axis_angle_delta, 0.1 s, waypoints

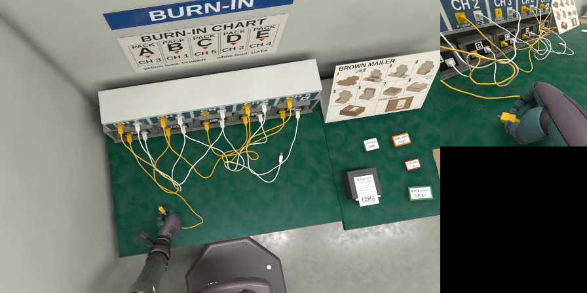R 430 244 51, 55 32 -77, 50 -86 0, 2, tips 15 34 124, 16 60 125, 7 44 67, -9 40 59, -21 39 54. Base. Camera 363 34 1581, 18 -4 -98, -17 -99 0

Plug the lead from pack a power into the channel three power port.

position: 4.8 -4.3 5.5; rotation: 0.94 -0.32 -0.07 0.5; gripper: 0.0; thumb: 0.1 1.5 -0.5; index: 0.2 -1.3 -0.4; middle: 0.0 0.1 -0.4; ring: -0.1 0.1 -0.2; little: 0.0 0.1 -0.2
base: 0.0 0.0 0.0
